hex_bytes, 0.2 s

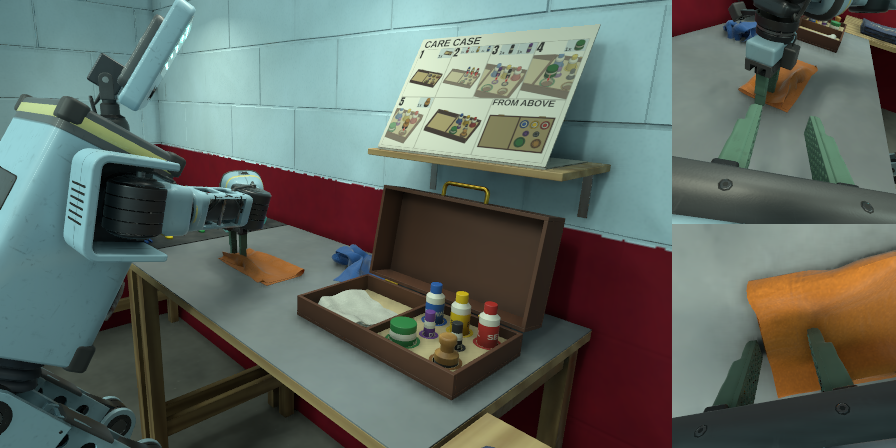R -288 463 1411, 2 100 -3, 67 -3 -74, 44. L -473 353 1491, 83 25 -50, -52 1 -85, 41. Base. Camera 477, 1 25 97, 100 -3 0

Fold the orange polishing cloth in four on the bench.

80481880C7E47F97FEACE8008008008008008009FE800800800
